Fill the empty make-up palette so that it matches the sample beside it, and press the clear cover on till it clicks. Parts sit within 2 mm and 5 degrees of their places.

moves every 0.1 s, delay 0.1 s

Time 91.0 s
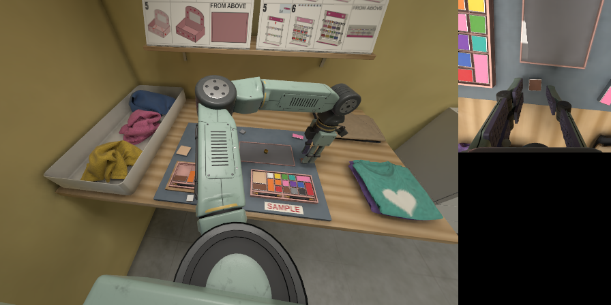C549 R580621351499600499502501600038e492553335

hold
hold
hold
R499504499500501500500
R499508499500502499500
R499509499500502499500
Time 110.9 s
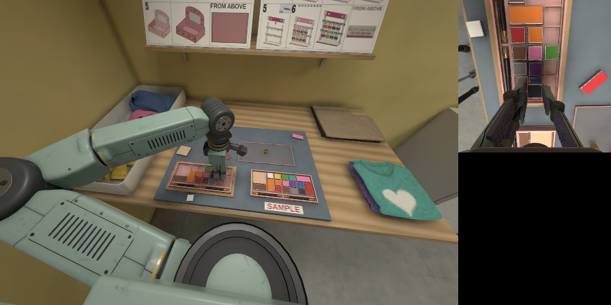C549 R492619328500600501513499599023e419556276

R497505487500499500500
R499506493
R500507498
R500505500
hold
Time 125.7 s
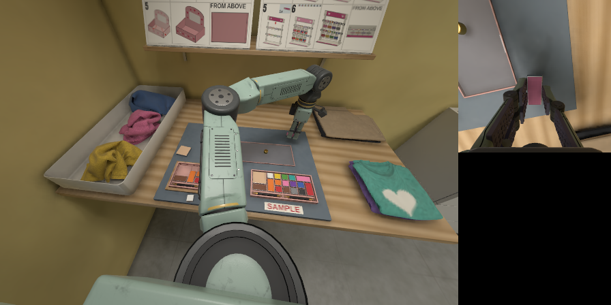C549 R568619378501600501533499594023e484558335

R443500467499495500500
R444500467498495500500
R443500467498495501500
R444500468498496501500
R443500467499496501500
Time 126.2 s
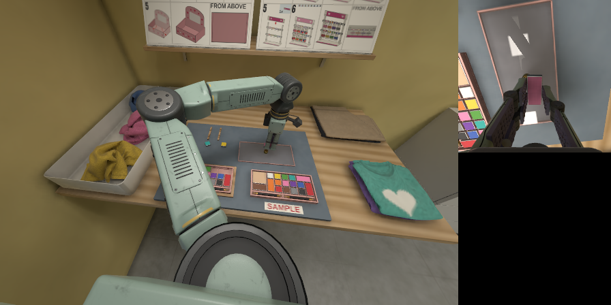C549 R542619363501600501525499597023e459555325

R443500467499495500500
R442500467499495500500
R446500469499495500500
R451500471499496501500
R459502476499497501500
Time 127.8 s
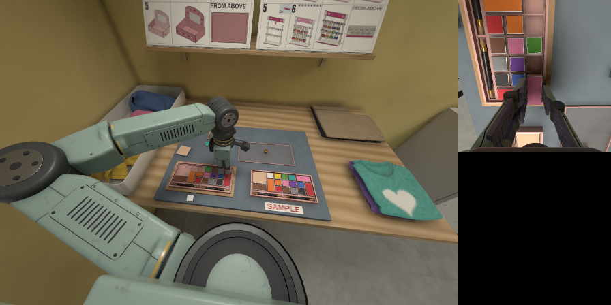C549 R496623337501600500513500599023e422556284

R500504500
R500503500
R500502500
hold
hold
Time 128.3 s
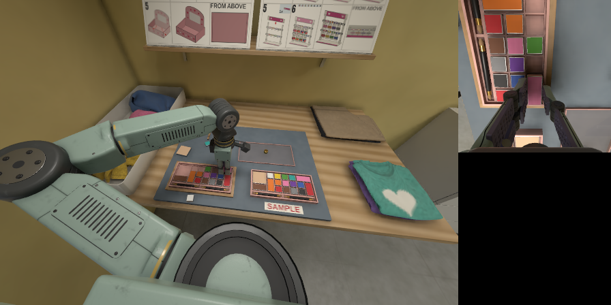C549 R496624337500600500512500599023e422556285

hold
R500500500500500500510
R500500500500500500506
hold
hold
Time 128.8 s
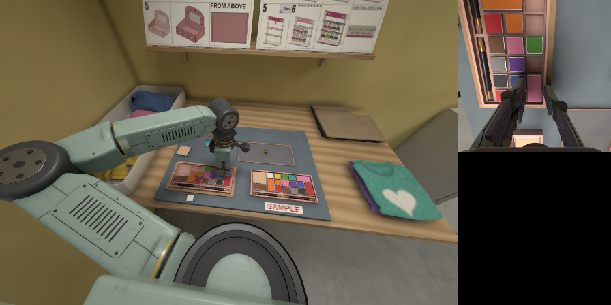C549 R496624337500600500512500599030e422557285

R500494500
R500485500
R496483502500500500536
R490491506
R480498512500502500500
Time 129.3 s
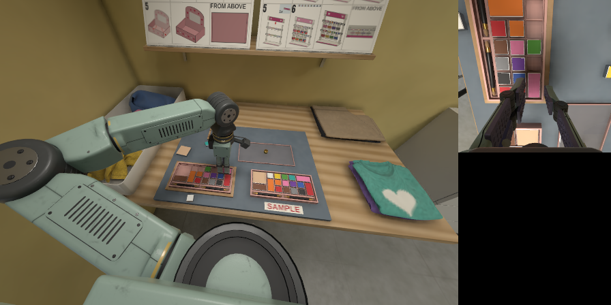C549 R495619337500600500512500599033e422555284

R471500518500503500500
R463499522500503500500
R455500526500504500500
R449500529500505500500
R448500531500505501500
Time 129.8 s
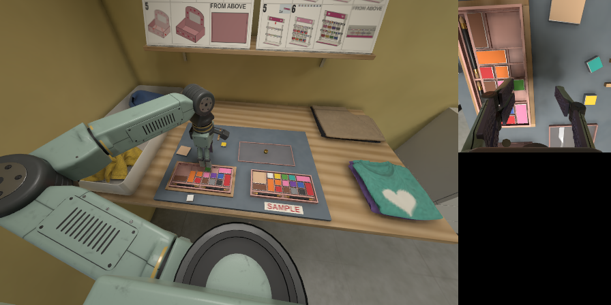C549 R476619348501600499518500598066e419558279

R452500529500505501500
R456501526501504501500
R463502522501503501500
R471503517501503501500
R482504512
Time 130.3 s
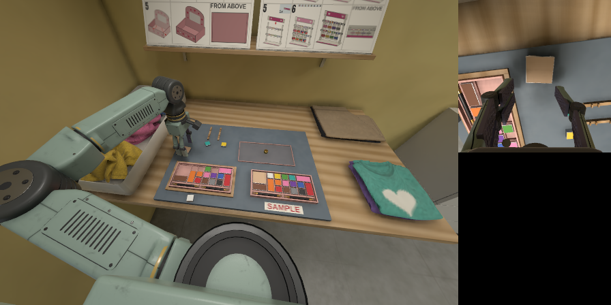C549 R452620363500600499526501597066e418562279

R489506507
R494507504
R498507502500501500500
R500506501
hold
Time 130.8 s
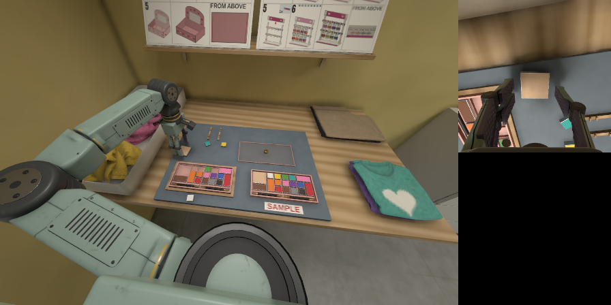C549 R449623365500600499527501596066e418563280

hold
hold
R500503500
R500507500
R500509500
R500508500
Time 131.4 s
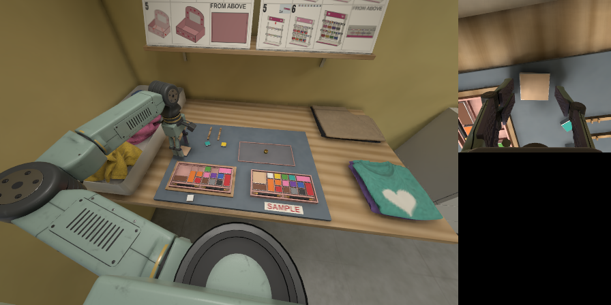C549 R449624365500600500527500596066e418564280

R500506499
R500504499
R500502500
hold
hold
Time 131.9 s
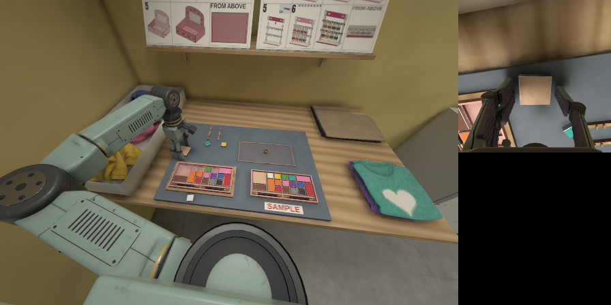C549 R449627365500600500527500596066e418566280

hold
R500499500500499500460
R500500500500499500460
R500500500500500500460
R500500500500500500460
R500500500500500500460
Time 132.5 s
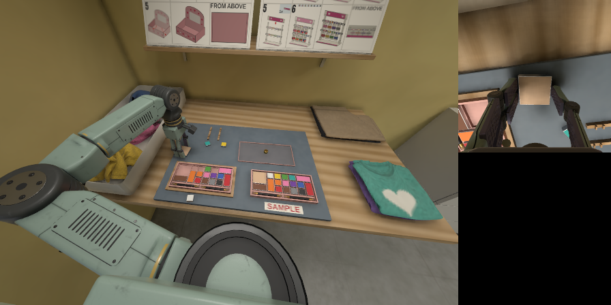C549 R449627365500600500527500596052e418566280

R500500500500500500490
R500500500500500500490
R500500500500500500490
R500495500
R500485500
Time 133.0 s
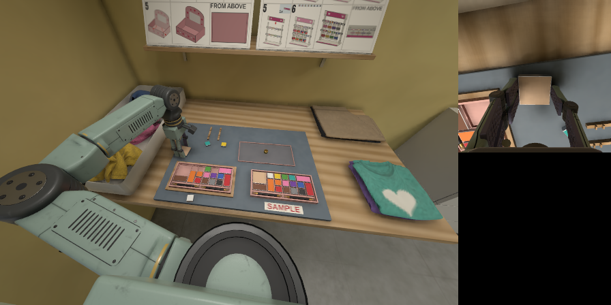C549 R449627365500600500526500596051e418565280

R502481490500498500500
R506485471500495500500
R509492455500493500500
R510496446500491500500
R509499451500492500500
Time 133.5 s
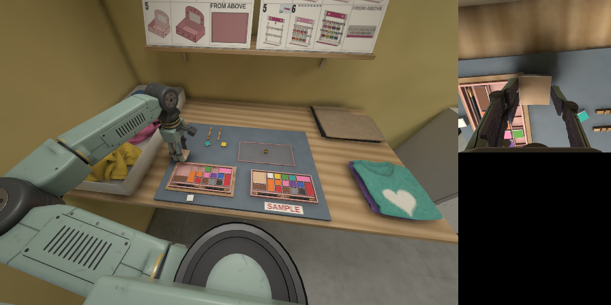C549 R451620351499600501519499598051e416561270

R507502465499494499500e495503471
R504505481
R502508493
R500506498
R500503500
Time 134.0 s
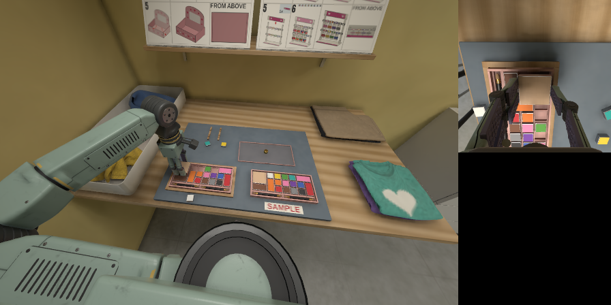C549 R454622338500600500512500599051e414562257

hold
R500500501
hold
hold
hold
R500502499
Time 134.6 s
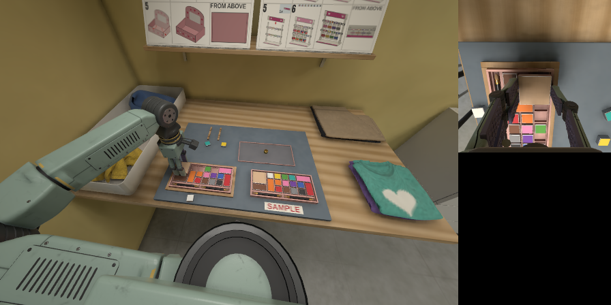C549 R454623338500600500512500599051e414562257

R499504499
R499504500
R500503500
hold
R500501500
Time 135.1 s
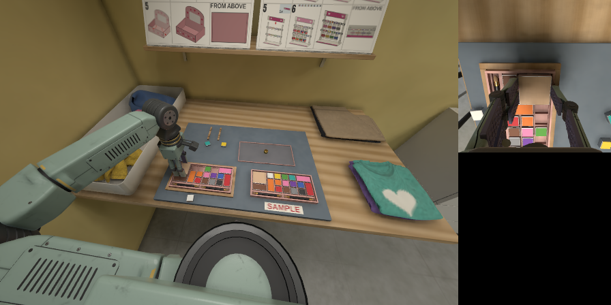C549 R454624338500600500512500599051e413563257

hold
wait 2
R500500500500499501510
R500500500500499501506
R501500500500500500500
hold
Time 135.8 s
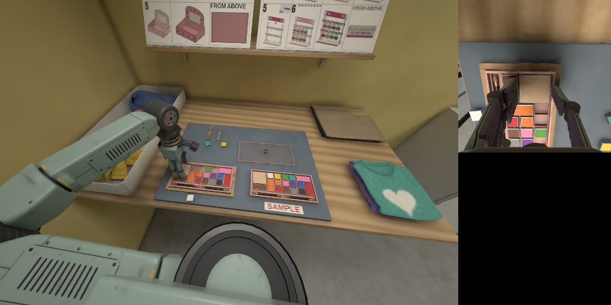C549 R454624338499600500511500599057e413563257

R500495500
R500485500
R500483498500502500480
R501490495500506500500
R503497491500512500500
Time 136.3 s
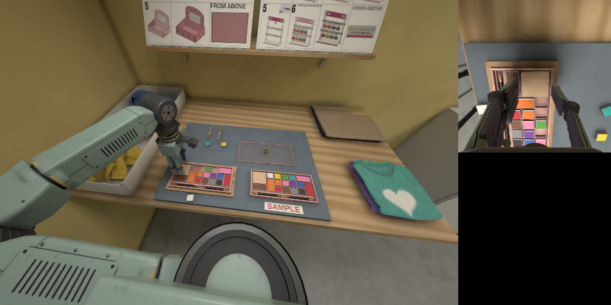C549 R454619338500600500514500599051e414561257

R505499487500518500500
R507500482500523500500
R508500479500528500500
R508500477500530500500
R508500476499531500500
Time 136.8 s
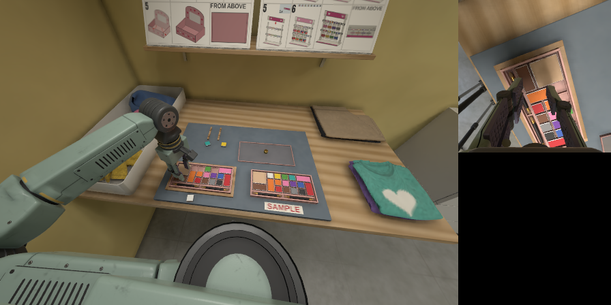C549 R457619329500600501551500586037e413563251

R508500476499531500500
R509500477500531500500
R509500477500531500500
R508500477499531500500
R508500478499529500500
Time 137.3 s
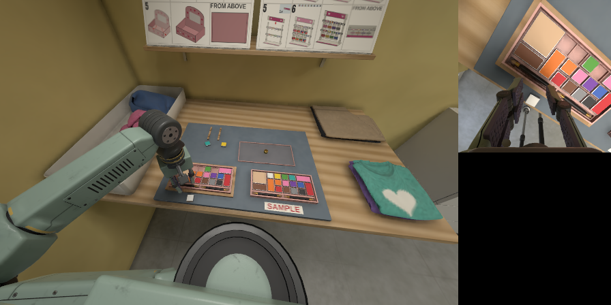C549 R462619316499600501590500544037e413568242

R507501480499526500500
R506502484499522500500
R505503487499517500500
R504504490500512500500
R502506494500507499500
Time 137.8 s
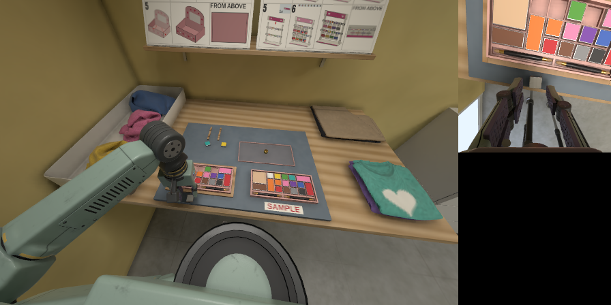C549 R465620307499600500600501504037e413572235

R501507497500504499500
R500507500
R500505500
R500503500
hold
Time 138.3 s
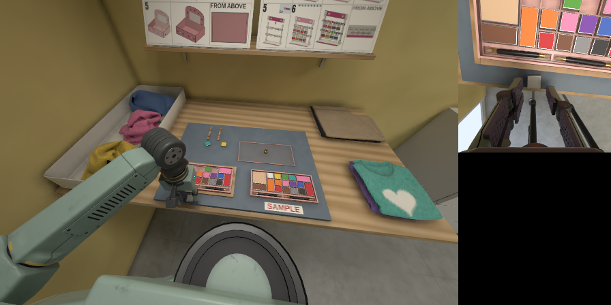C549 R465623306500600501600500499037e413575233

hold
hold
R500503500499501500500
R500507501
R499509501499501500500
R499508501500501501500
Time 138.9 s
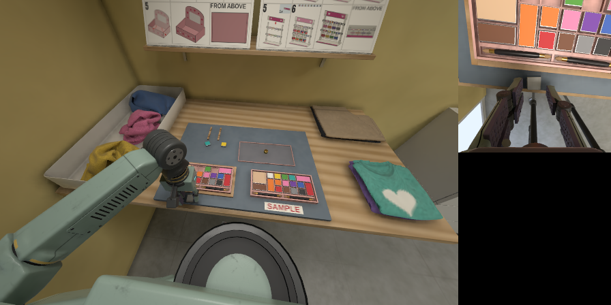C549 R465625306500600500600500498037e413576234

R500505500
R500503500
hold
hold
hold
R500500500500500500462
